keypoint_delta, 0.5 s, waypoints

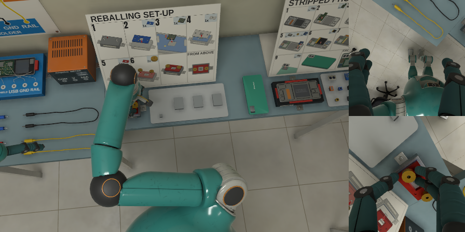R -142 934 320, -1 100 0, -48 0 -88, 28, tips 0 -23 146, 12 22 147, -12 22 146. L -415 713 81, 0 100 0, 81 0 58, 126, tips 0 75 145, 12 -74 147, -12 -74 147. Base. Camera 987, 0 96 28, 100 0 0

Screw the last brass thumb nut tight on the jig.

R497500499449499499550500503t500501500i500500500m500499500 L500500500
